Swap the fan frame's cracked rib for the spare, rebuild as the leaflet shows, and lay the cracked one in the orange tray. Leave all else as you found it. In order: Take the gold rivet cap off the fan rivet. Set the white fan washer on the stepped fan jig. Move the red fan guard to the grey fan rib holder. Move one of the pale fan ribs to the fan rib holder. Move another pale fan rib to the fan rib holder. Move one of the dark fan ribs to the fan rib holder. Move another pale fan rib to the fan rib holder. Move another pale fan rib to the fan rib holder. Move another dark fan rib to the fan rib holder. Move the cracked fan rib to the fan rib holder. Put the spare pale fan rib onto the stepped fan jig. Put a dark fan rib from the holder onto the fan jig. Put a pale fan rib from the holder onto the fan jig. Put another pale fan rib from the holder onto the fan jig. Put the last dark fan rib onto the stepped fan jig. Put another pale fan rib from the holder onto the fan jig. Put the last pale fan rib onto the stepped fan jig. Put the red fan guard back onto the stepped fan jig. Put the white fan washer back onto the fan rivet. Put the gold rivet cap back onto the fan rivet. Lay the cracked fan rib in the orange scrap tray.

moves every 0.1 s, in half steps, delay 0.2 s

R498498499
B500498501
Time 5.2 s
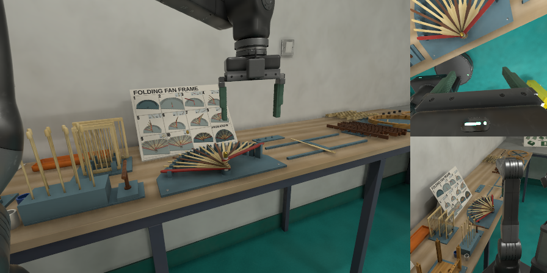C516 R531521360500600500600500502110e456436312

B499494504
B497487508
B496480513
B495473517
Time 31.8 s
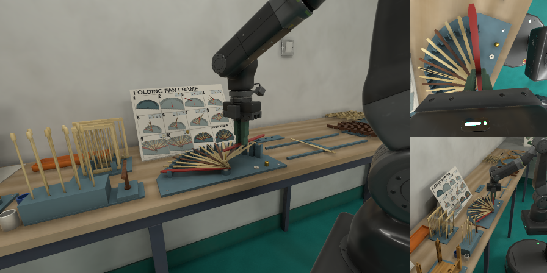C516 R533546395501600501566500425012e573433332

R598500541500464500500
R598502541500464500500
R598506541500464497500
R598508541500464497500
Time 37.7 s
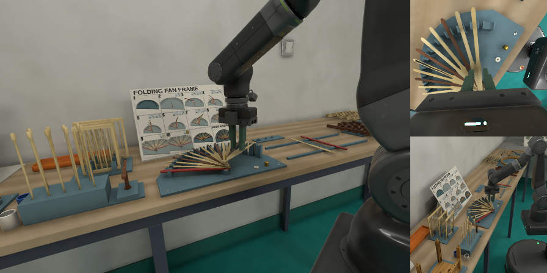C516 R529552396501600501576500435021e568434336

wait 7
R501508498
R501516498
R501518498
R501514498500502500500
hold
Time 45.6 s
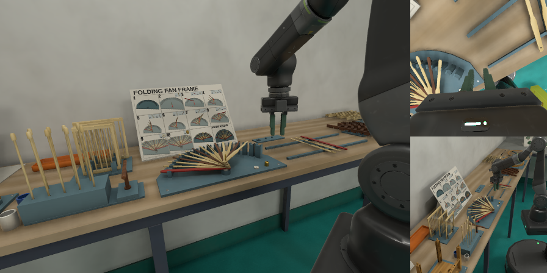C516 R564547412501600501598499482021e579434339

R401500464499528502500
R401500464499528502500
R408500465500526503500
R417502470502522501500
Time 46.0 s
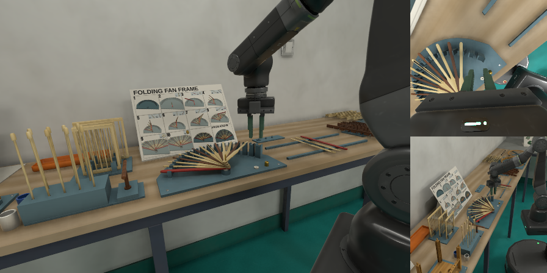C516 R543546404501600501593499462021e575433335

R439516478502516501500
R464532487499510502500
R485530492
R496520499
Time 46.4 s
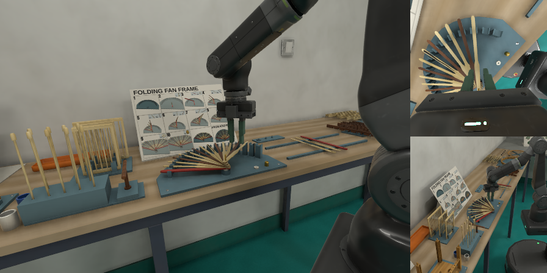C516 R528548398501600501586500449021e569434335

R500510500
hold
hold
hold
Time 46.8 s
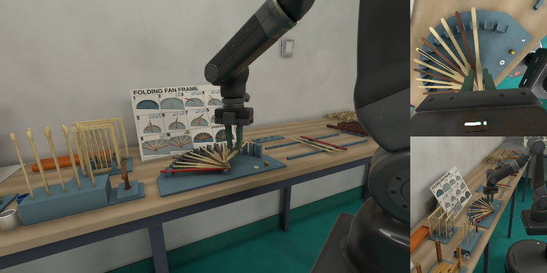C516 R527552398501600500586500448021e566435338

hold
hold
hold
R503498500
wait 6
R500508497
R500516497
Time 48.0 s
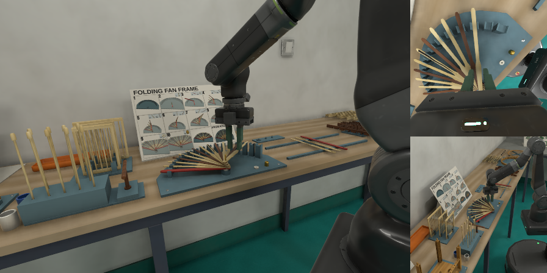C516 R527552398501600501586500448021e566435338

R501518498500502500500
R501516498
hold
hold
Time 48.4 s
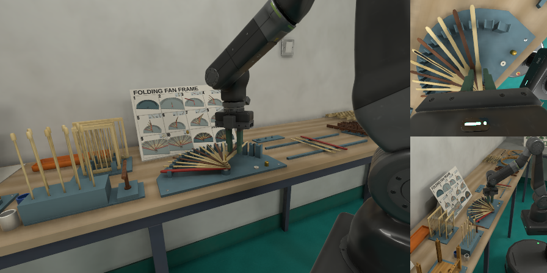C516 R527555398501600501585500448021e565436339

R501502498500500500488
hold
hold
hold
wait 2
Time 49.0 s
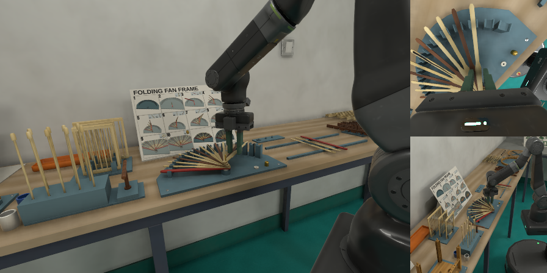C516 R527556398500600501585500448019e565436339

hold
R501502498500500500496
R501502498500500500504
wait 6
R501488498
R501474498
R501460498
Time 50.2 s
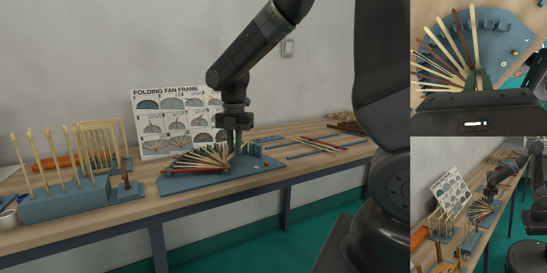C516 R527556397500600501585500448013e565436339

R507454501500498500500
R536462513500488500500
R570480527500476500500
R593492534500470500500
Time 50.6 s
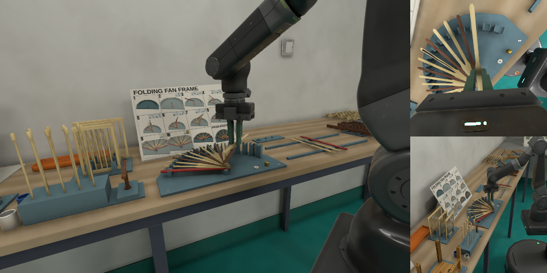C516 R528547398500600501586500449013e569434336

R600498538500466497500
R603500540500464497500
R604504539501466498500
R604508539500466500500
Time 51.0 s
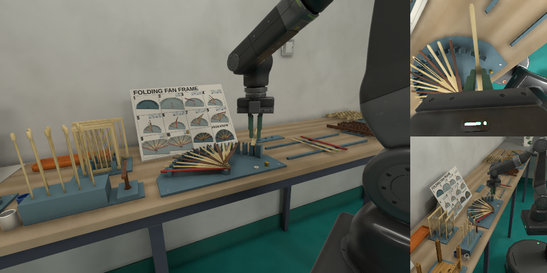C516 R548546406500600500595500470013e575433335

R603514537500466500500
R602522539501466498500
R600528538501466498500
R597534538500466497500
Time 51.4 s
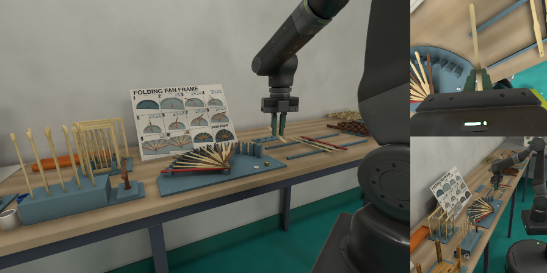C516 R570548414499600500600501495013e579434340

R597538538500468497500
R593538537501468498500
R584536532501470498500
R565536523501478498500
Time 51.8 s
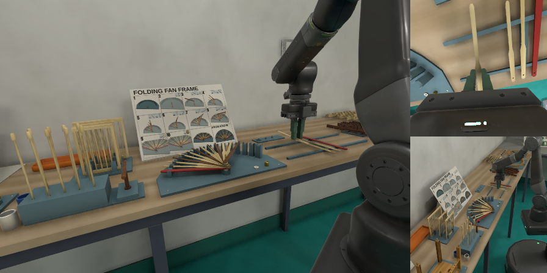C516 R591555422499600500598501519013e582436351

R543538514501486498500
R520532507501492498500
R506522502
R500510500
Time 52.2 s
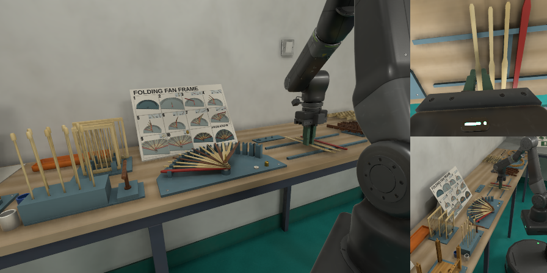C516 R603563427500600500594500534013e587440361

R498502499500500500510
R500498497500500500508
hold
hold
R498500499
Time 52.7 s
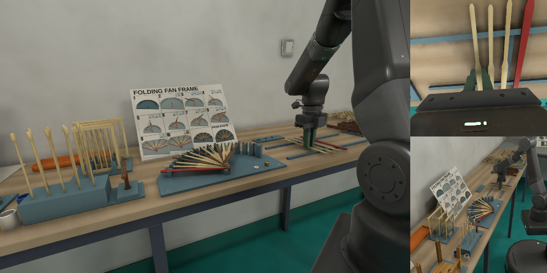C516 R603565427500600500594500534013e587441364

hold
hold
hold
hold
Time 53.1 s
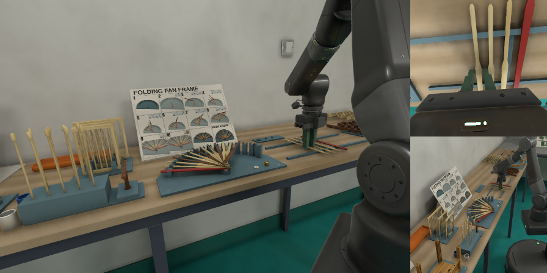C516 R603566427500600500594500534021e587441364

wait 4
R497498497
hold
hold
hold
R498486499
R491472495500502500500
R467460487500510500500
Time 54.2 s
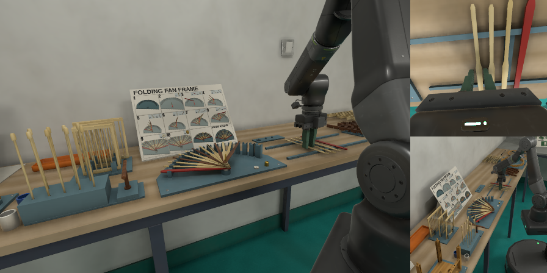C516 R603566427500600500594500534021e587441364

R438456477500518500500
R416456468500522500500
R404458464500524500500
R400460462500526500500
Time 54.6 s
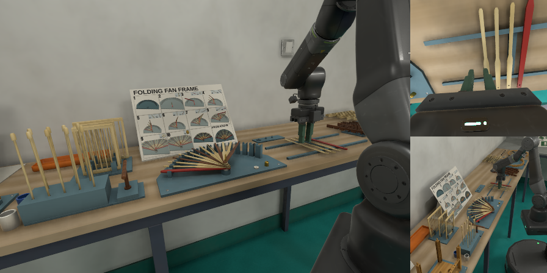C516 R596558425500600500596500528021e584438356

R397464463500528500500
R397470463502528501500
R396476461500528503500
R393484461499528502500
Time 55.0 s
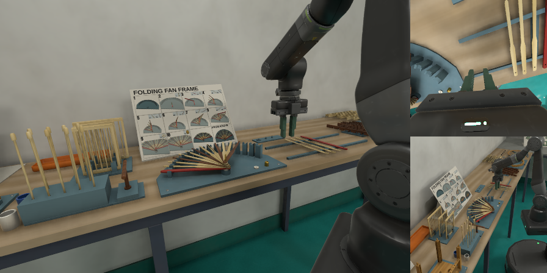C516 R575550417501600500600499509021e579435344

R393490461499528502500
R393496461502528501500
R394498463502528501500
R396500464499528502500
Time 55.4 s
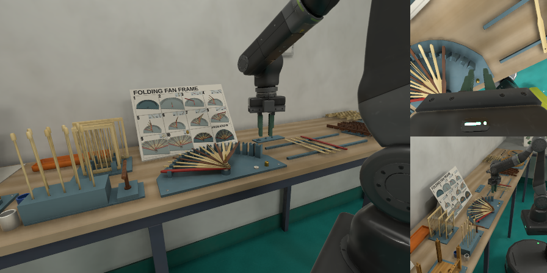C516 R553546409501600500599499488021e576434337

R404504466499526502500
R429518475500520503500
R454532483500512503500
R477534493
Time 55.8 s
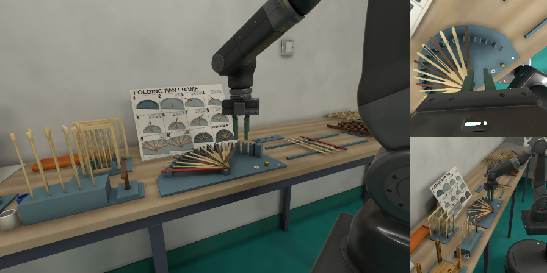C516 R531546401501600501595499468021e570434336

R493524499
R500512500
hold
R501500498500502500500
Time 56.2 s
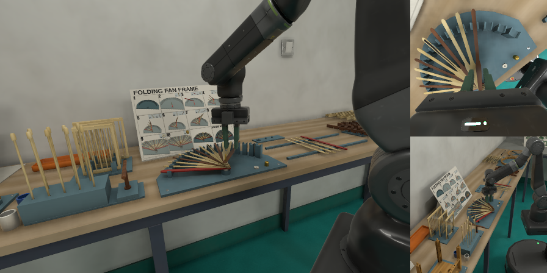C516 R524552399501600501593500463021e565436339

R501498498
hold
hold
hold
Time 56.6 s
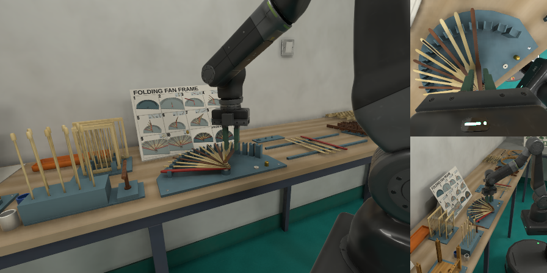C516 R524553399501600501593500462021e564436339

hold
R503500500
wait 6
R500506497
R498514496500498500500
R498516496
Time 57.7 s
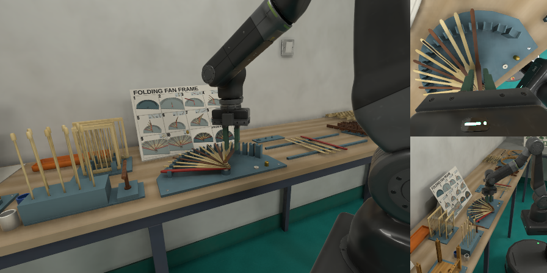C516 R525553399501600501593500462021e565436339

R500514500
R500508500
R501502498
R501500498500500500488
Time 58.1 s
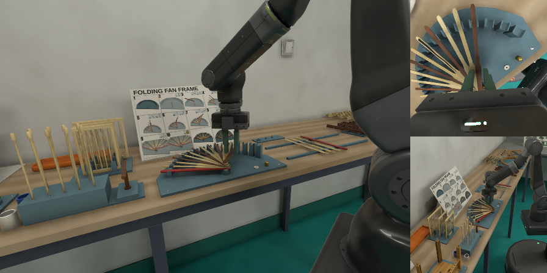C516 R524556399501600501593500463021e563436341

hold
hold
hold
hold
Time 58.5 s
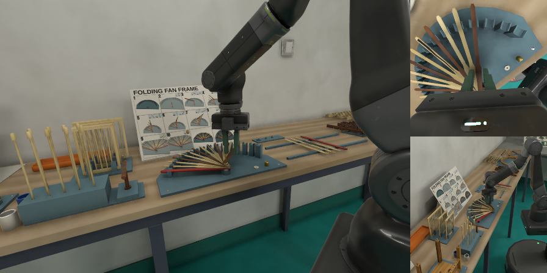C516 R524556399501600501593500463021e563436341

hold
R501500498500500500496
R501500498500500500504
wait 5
R501490498
R501478498
R500462500
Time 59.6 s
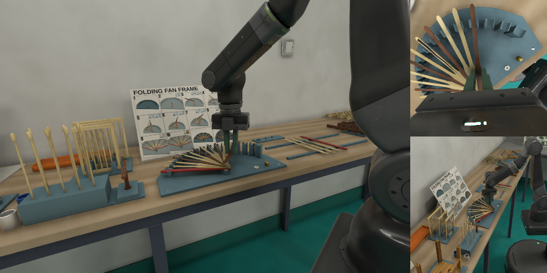C516 R524556399501600501593500463013e563436341

R504456501
R529462510500492500500
R555474519500484500500
R580486528500478500500
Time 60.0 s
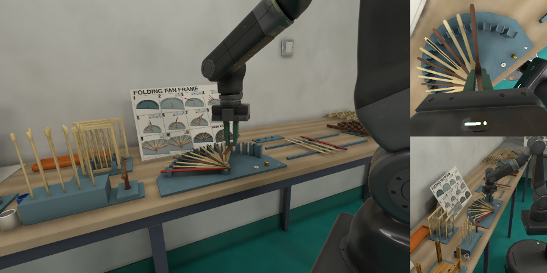C516 R525548399500600501593500464013e566435338

R594494532500474500500
R601498536500470500500
R603500535501470498500
R603506535501470498500
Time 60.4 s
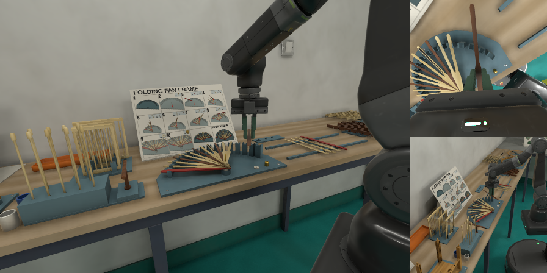C516 R543546405499600500598501481013e573434336

R601510533501470498500
R600518535500472497500
R597526535500472497500
R596534534501472498500
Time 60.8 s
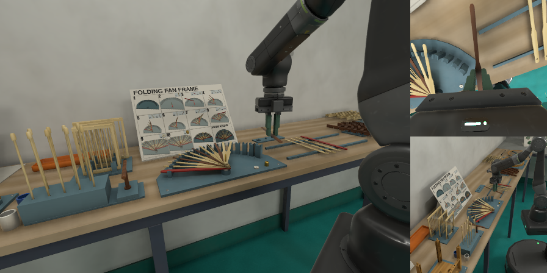C516 R564547413499600500600501503013e578434339

R594540532501472498500
R588542530501474498500
R580540528500478497500
R559540520500484497500
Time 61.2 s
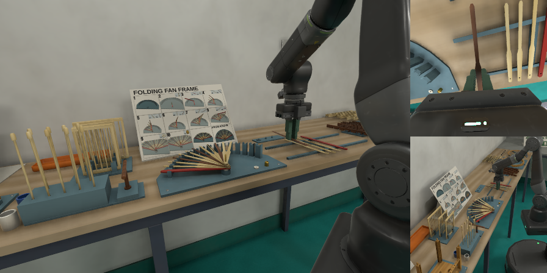C516 R585555420499600500597501523013e581436348

R536540513500488500500
R516532506
R504522501
R501510498501500498500
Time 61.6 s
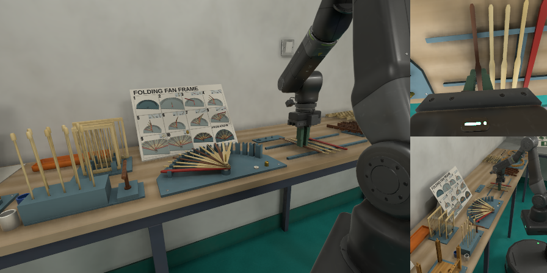C516 R596564425499600500594501534013e584439359

R500502497501500498510
R498498499500500500508
hold
hold
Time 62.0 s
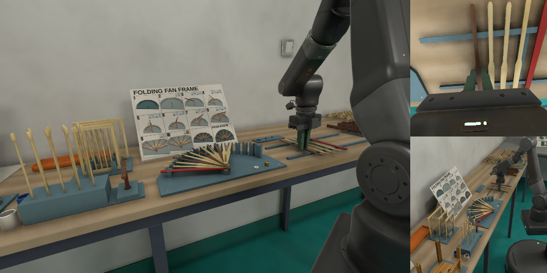C516 R596566425500600500594500534013e584440361

hold
hold
hold
hold
hold
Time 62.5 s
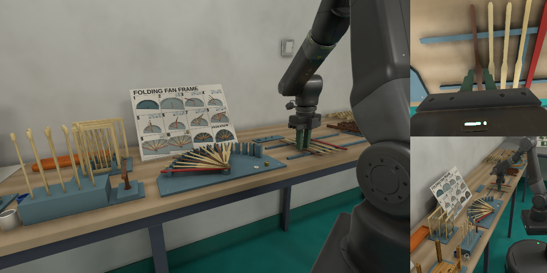C516 R596566425500600500594500534022e584440362

hold
R500500497
R500498497
R498486499
R493472496500502500500
R470460489500506500500
R443454479501512498500
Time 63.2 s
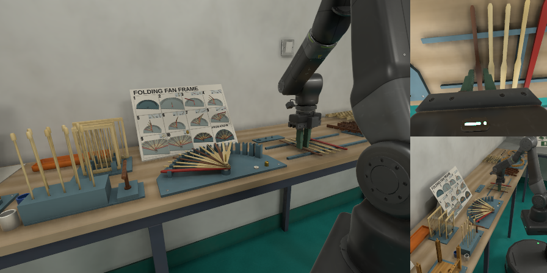C516 R596564425500600500594500534021e584440361

R422452471501516498500
R410454469500520500500
R406458468499522502500
R402464467500522503500
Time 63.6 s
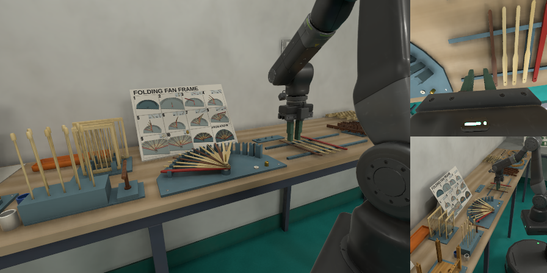C516 R583554420501600501597499525021e581436351

R400472465502522501500
R399478464500522500500
R397486465499522502500
R394494466499522502500
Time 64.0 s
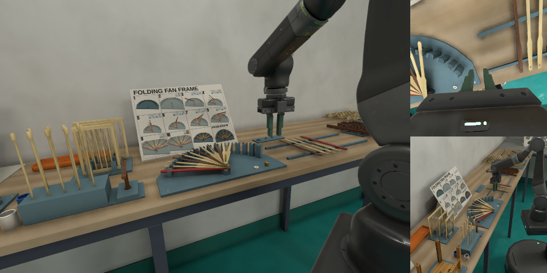C516 R562547413501600501600499508021e578434340

R394500466499522502500
R397500465500522503500
R402502467502522501500
R409506470500520500500
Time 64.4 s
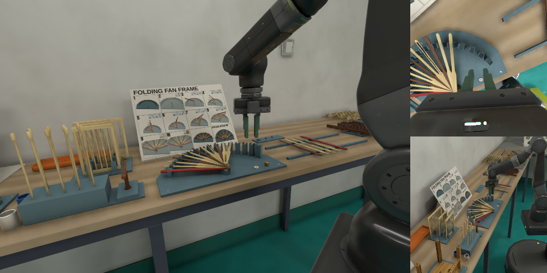C516 R540546406501600501600499492021e573434337

R433522479499514502500
R461534487500510503500
R483532495
R494524498
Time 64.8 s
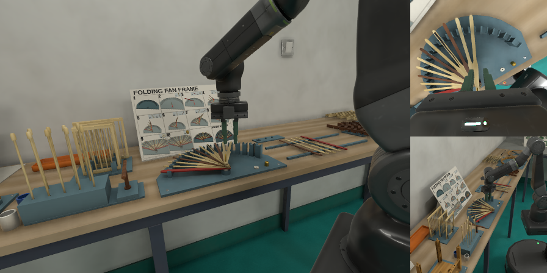C516 R523549400501600501598499479021e566435338

hold
R501504498
hold
hold
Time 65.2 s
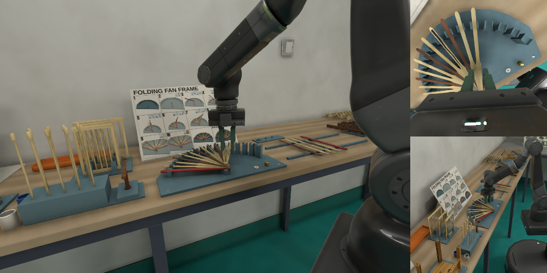C516 R522553400500600501598500478021e563436340

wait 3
R501506498
R501514498
R501516498
R501512498
R501506498
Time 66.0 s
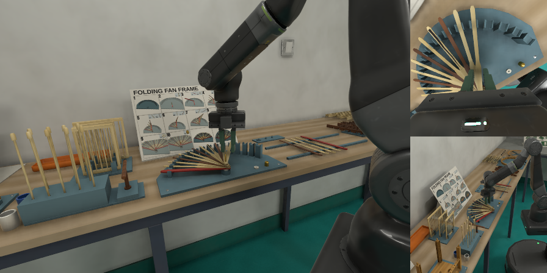C516 R522555399500600501598500478021e562437341

hold
hold
R502500501500500500488
hold
R501500498
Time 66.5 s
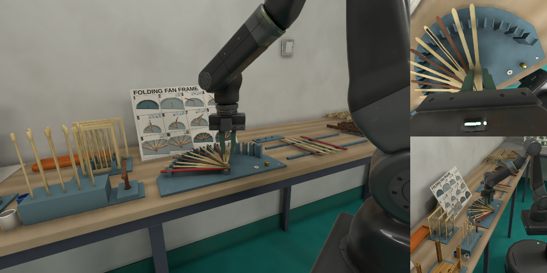C516 R522557399500600501598500478021e561437342

hold
R501500498
hold
R501500498500500500496
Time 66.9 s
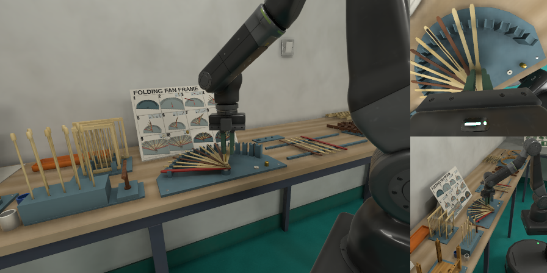C516 R522557400500600501598500478013e561437342

R501500498500500500504
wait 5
R500490500
R500478500
R501464498
R504458501
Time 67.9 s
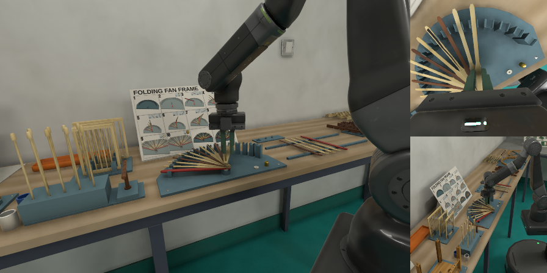C516 R522555400500600501598500478013e561437341

R522460506500494500500
R543468514498490499500
R569482521498484499500
R590494528500478500500
